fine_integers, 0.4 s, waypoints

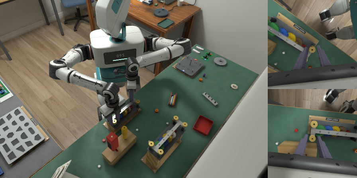R 512 -111 111, 0 0 -100, -51 86 0, 35. L 361 21 112, 0 0 -100, -97 23 0, 35. Base. Camera 1072 -153 1029, -63 17 -76, 24 97 2
51154,-11075,11092,-8281,30299,-77,3520,36113,2119,11177,-19448,24658,-6,3534,0,0,0

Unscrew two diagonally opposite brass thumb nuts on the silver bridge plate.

51111,-11065,11135,6858,30632,37,3519,36122,2040,11088,-5749,30879,-27,3534,-7,-6,-2
